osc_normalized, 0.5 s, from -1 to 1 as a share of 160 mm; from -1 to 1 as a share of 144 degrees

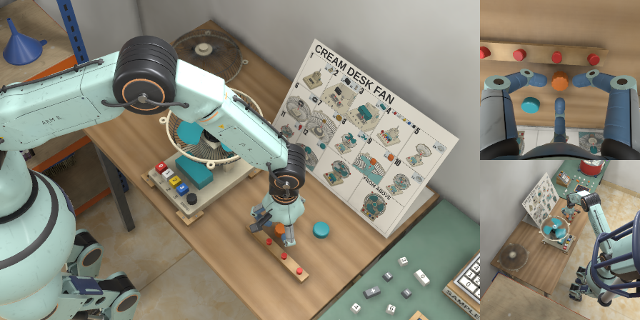R 411 -406 28, 0 -1 -100, 45 89 -1, 43, tips 0 -30 132, 25 15 132, -26 15 133. Base. Camera -75 -794 1168, 39 43 -81, 74 -67 0

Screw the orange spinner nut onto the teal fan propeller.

[0.000, 0.000, -0.054, 0.001, -0.001, -0.004, 0.46, 0.000, 0.013, -0.005, -0.034, -0.018, -0.005, 0.037, -0.018, -0.008, 0.000, 0.000, 0.000]
